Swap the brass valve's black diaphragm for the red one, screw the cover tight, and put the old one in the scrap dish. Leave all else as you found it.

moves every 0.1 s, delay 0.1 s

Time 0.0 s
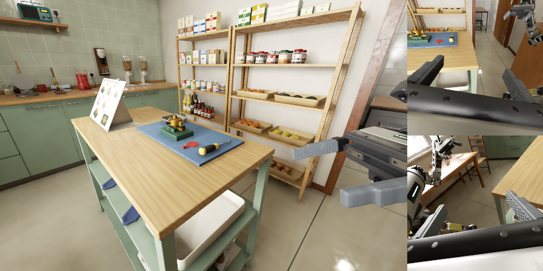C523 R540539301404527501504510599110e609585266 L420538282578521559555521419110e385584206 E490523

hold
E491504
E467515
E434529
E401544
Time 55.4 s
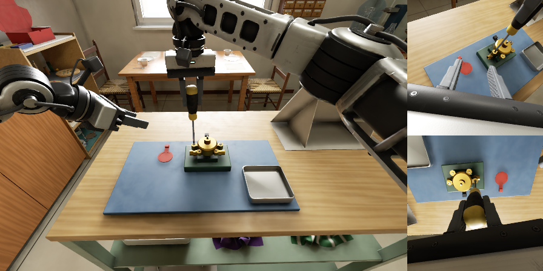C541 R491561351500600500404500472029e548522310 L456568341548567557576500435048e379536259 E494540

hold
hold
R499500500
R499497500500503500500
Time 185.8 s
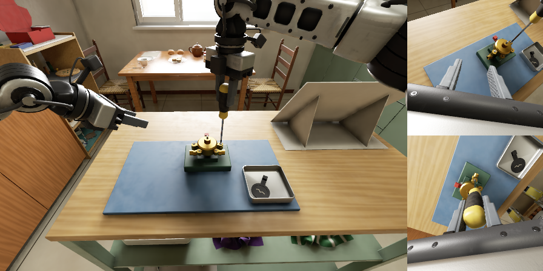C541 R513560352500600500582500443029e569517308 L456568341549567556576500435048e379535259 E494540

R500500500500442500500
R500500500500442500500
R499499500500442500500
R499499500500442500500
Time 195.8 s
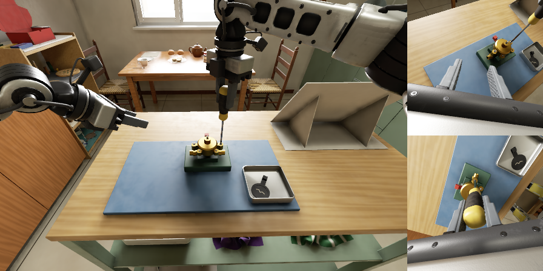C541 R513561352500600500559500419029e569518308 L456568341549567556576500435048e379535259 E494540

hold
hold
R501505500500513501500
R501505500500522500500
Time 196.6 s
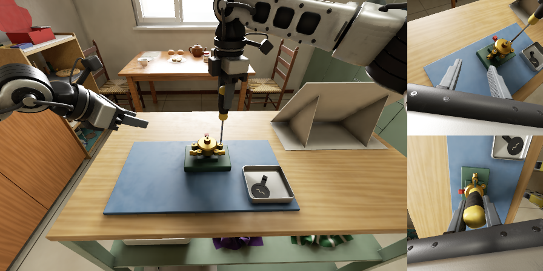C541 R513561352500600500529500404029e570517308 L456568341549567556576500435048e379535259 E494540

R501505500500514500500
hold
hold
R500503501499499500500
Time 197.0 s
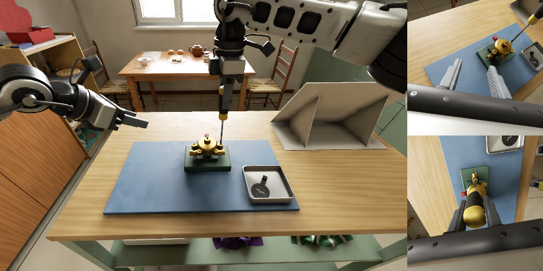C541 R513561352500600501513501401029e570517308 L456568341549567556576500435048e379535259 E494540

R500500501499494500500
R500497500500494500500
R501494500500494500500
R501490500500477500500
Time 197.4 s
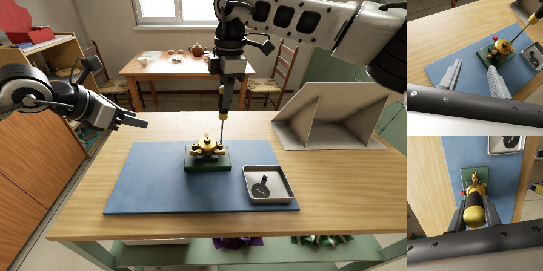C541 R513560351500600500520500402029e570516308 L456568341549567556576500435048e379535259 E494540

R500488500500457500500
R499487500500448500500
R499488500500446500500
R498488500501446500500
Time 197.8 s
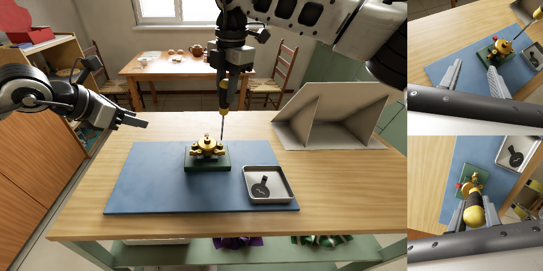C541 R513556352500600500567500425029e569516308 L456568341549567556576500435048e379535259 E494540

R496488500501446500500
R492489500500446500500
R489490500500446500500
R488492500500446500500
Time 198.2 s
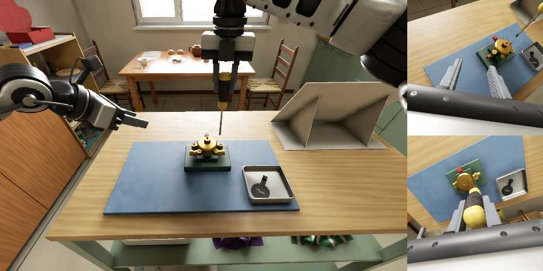C541 R512551352500600500600500497029e566515308 L456568341549567556576500435048e379535259 E494540

R487493500500446500500
R486495500500446500500
R485496499500446500500
R485498499500446501500
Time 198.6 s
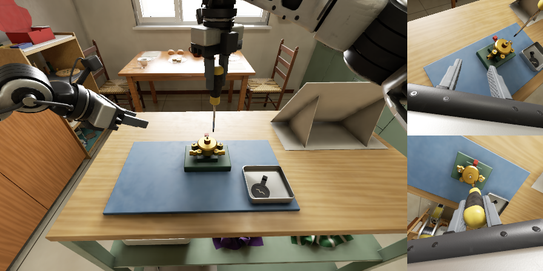C541 R505548351500600500563500577029e558514308 L456568341549567556576500435048e379535259 E494540

R485500500500446501500
R485502500501445500500
R485503499501445500500
R486504499500446500500
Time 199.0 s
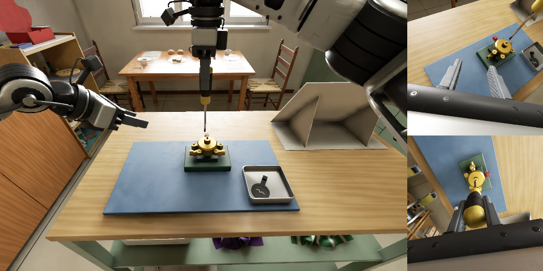C541 R499548351500600500497500600029e553514308 L456568341549567556576500435048e379535259 E494540

R488506500500446500500
R488508500500446500500
R488510500500446500500
R491510499500446500500
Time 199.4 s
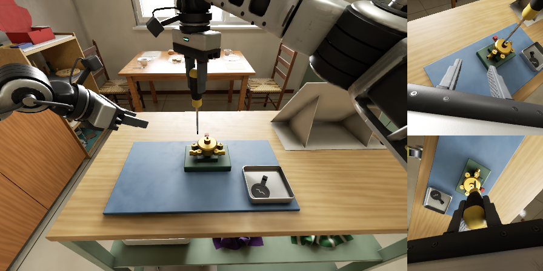C541 R494551351500600500425500566029e548516308 L456568341549567556576500435048e379535259 E494540

R495510499500446500500
R498509500500446500500
R499508500500446500500
R500506500500446500500
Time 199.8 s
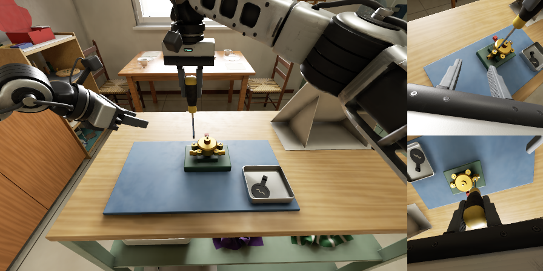C541 R491555351500600500400500491029e547519309 L456568341549567556576500435048e379535259 E494540

R500505500500449500500
R500503500500468500500
R500501500500489500500
hold
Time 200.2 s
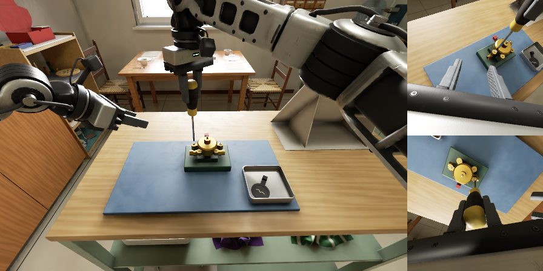C541 R491557351500600500428500431029e547520309 L456568341549567556576500435048e379535259 E494540

R500500500500500500500
hold
R500504500
R500507500
R500508500
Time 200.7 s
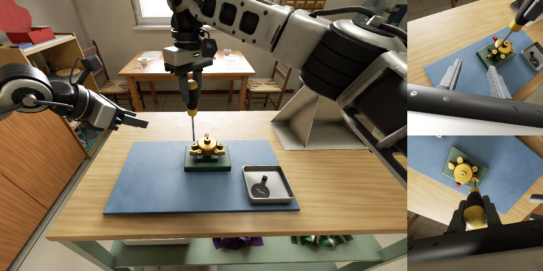C541 R491558351500600500429500430029e547520309 L456568341549567556576500435048e379535259 E494540

R500506500
R500504500
hold
hold
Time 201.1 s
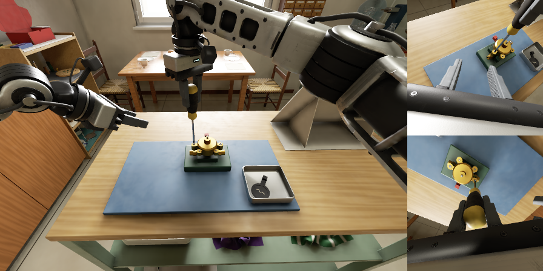C541 R491560351500600500429500430029e548522310 L456568341549567556576500435048e379535259 E494540

R500502500500523500500
R500502500500546500500
R501503501499555500500
R501503501499556500500
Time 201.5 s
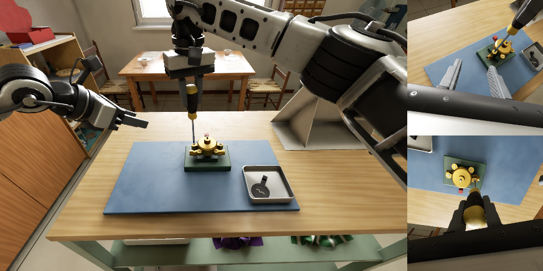C541 R491560351500600500406500466029e548521310 L456568341549567556576500435048e379535259 E494540

R500503500500556500500
R500502500500556500500
R501503500500556500500
R501503500499556500500
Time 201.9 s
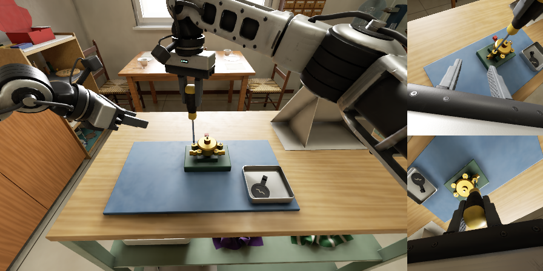C541 R491560351500600500417500556029e548521310 L456568341549567556576500435048e379535259 E494540

R500503500499556500500
R500502500499556500500
R500503500500557500500
R500503500500557500500
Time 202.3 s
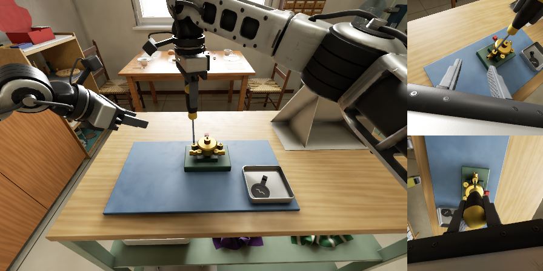C541 R491560351500600500485500599029e548521310 L456568341549567556576500435048e379535259 E494540

R500503500499556500500
R500503500499556500500
R500503500500556500500
R500503500500556500500
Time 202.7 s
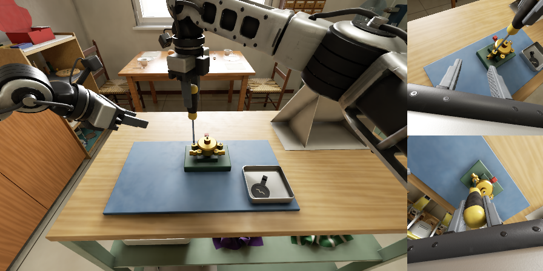C541 R491560351500600500563500577029e548520310 L456568341549567556576500435048e379535259 E494540

R500503500499556500500
R500503500499556500500
R500503500500556500500
R500503500500557500500
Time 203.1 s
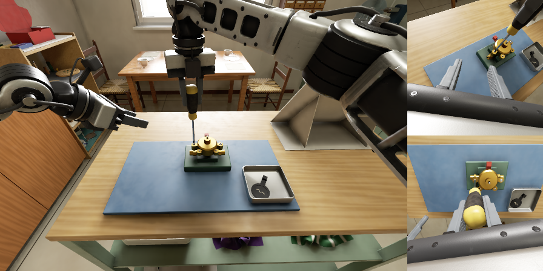C541 R491560351500600500599500516029e548520309 L456568341549567556576500435048e379535259 E494540

R500503500499557500500
R500503500499556500500
R500503500499556500500e501496499
R500503500499556500500
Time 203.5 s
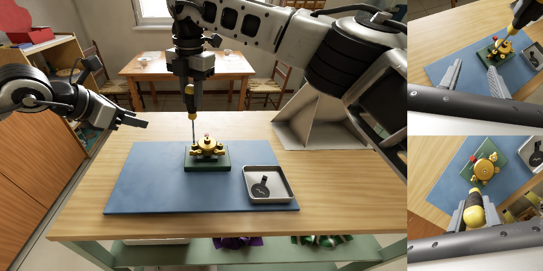C541 R491560351500600500571500429029e549519309 L456568341549567556576500435048e379535259 E494540

R500503500499556500500
R500503500499552500500
R500503500500533500500
R500502500500513500500
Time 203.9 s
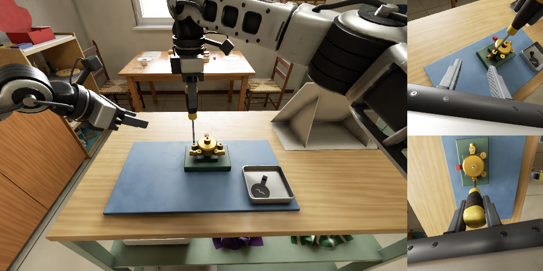C541 R491560351500600500512500401029e549518309 L456568341549567556576500435048e379535259 E494540

hold
hold
R500499500
R500496500500496500500
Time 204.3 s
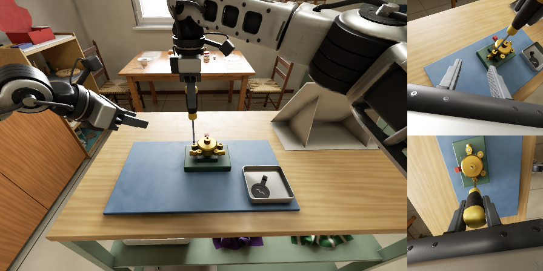C541 R491560351500600500507500400029e549517309 L456568341549567556576500435048e379535259 E494540

R500496500500475500500
R500497500500454500500
R500499500500444500500
R500500500500442500500
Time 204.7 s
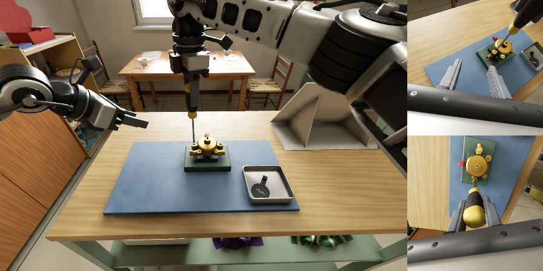C541 R491559351500600500551500414029e549517309 L456568341549567556576500435048e379535259 E494540

R500500500500442500500
R500500500500442500500
R500500500501441500500
R500500500501441500500
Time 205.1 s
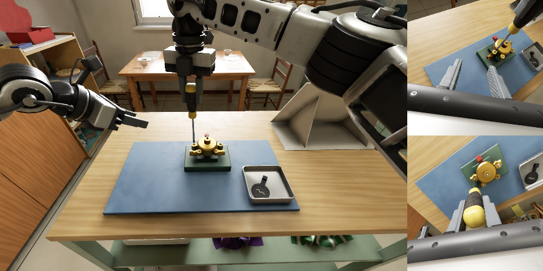C541 R491559351500600500600500496029e548518309 L456568341549567556576500435048e379535259 E494540

R500500500500442500500
R500500500500442500500
R500500500500442500500
R500499500500441500500
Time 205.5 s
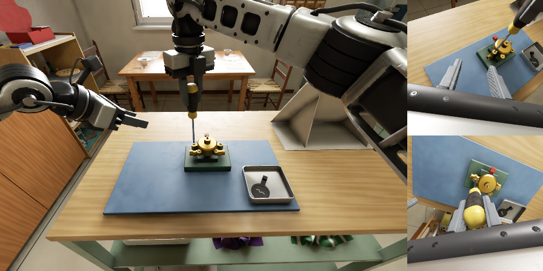C541 R491559351500600500575500566029e548519309 L456568341549567556576500435048e379535259 E494540

R500499501500441500500
R500500501500442500500
R500500500500442500500
R500500499500441500500
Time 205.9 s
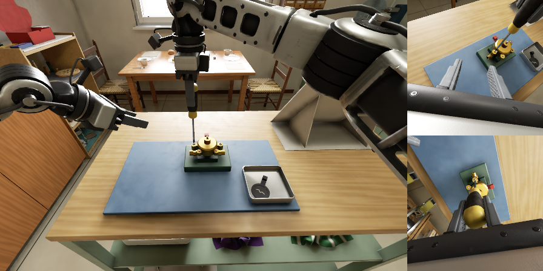C541 R491559351500600500497500600029e548520309 L456568341549567556576500435048e379535259 E494540

R500500500500441500500
R500500500500442500500
R500500500500442500500
R500500500500442500500
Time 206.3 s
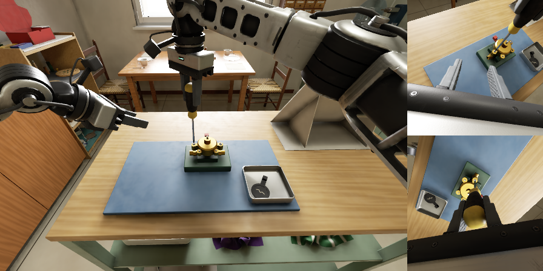C541 R491559351500600500421500562029e548520309 L456568341549567556576500435048e379535259 E494540

R500500500500442500500
R500500500500445500500
R500503500500465500500
R500506500500492500500
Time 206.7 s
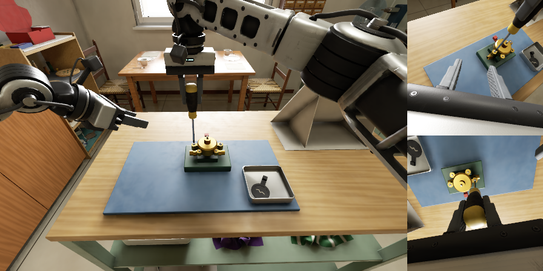C541 R491560351500600500401500485029e548521310 L456568341549567556576500435048e379535259 E494540

R500505500500523500500
R500503500500546500500
R500503500499557500500
R500503500499559500500
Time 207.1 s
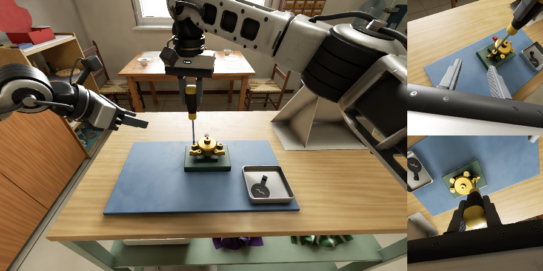C541 R491560351500600501403500526029e548521310 L456568341549567556576500435048e379535259 E494540

R500503500500559500500
R500503500500560500500
R500503500499560500500
R500503500499560500500
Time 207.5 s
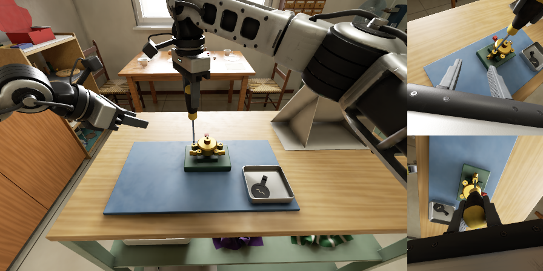C541 R491560351500600500469500595029e548521310 L456568341549567556576500435048e379535259 E494540

R500503500500559500500
R500503500500559500500
R500503500499560500500
R500503500499560500500
